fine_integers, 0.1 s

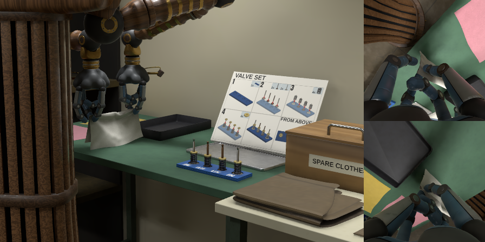R 487 -252 965, 0 0 -100, -82 57 -1, 0, tips 0 35 115, 12 0 179, 0 -7 140, -8 0 177. L 318 -133 965, 0 0 -100, 57 82 0, 0, tips 0 8 178, 37 0 179, 0 -11 179, 26 0 114. Base. Camera -1744 -708 1377, 97 11 -20, 12 -99 0
48692,-25181,96499,-14587,27809,-82,0,0,3510,11511,1171,46,17945,-29,-676,13950,-756,-34,17682,31818,-13322,96525,9391,29970,-31,0,0,818,17759,3703,-18,17906,37,-1099,17876,2590,-8,11359,0,0,0

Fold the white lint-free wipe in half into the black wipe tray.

48685,-25196,98011,-14608,27812,-69,0,0,3410,12011,522,-13,17595,-28,-1307,12994,-531,-5,17611,31914,-13318,97965,9395,29975,-1,0,0,540,17609,3729,-18,17917,37,-266,17421,2564,-9,11370,6,9,4
